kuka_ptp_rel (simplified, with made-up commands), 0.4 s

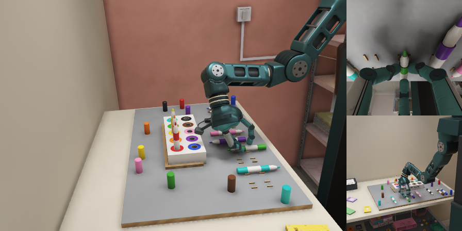R joints 10 30 68 34 -97 141, 483 3 39, -45 14 -88, -68 -69 24, 20, tips 0 -15 153, 13 8 153, -21 12 152. Torso joints 701. Camera 947 638 498, -32 -85 -41, -93 38 -6

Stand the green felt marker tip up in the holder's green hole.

PTP_REL {A1 0.01, A2 -0.01, A3 1.29, A4 0.09, A5 -1.06, A6 0.71}
GRIP(5.5)
SET_thumb({thumb_x 0.0, thumb_y 1.1, thumb_z -0.6})
